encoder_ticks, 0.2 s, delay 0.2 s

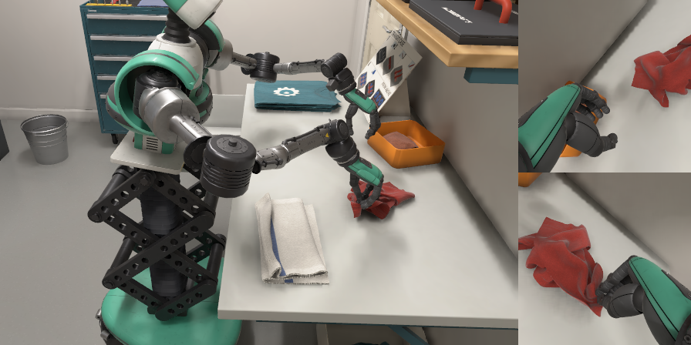R joints 86 55 -88 108 49 -63 61, 558 -174 861, -1 1 -100, 100 4 -1, 0, tips 14 42 123, 21 50 125, 2 47 124, -13 46 122, -28 49 109. L joints 67 38 -54 102 47 -78 35, 579 107 918, 0 0 -100, -96 28 0, 35, tips 15 -22 124, 21 -72 125, 4 -72 125, -13 -73 122, -28 -75 109. Torso joints 220. Base. Camera 341 -1173 1520, -5 86 -51, 100 7 2
3029,2668,1041,3281,2607,1327,2746,0,14,42,123,21,50,125,2,47,124,-13,46,122,-28,49,109,2805,2486,1431,3212,2578,1166,2448,35,15,-22,124,21,-72,125,4,-72,125,-13,-73,122,-28,-75,109,220,0,0,2048

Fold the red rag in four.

3029,2669,1042,3281,2607,1327,2746,0,22,81,99,18,25,112,5,39,119,-13,46,122,-28,49,109,2841,2325,1386,3018,2552,1242,2360,35,15,-22,124,21,-71,125,4,-72,125,-13,-72,122,-28,-75,109,220,0,0,2048
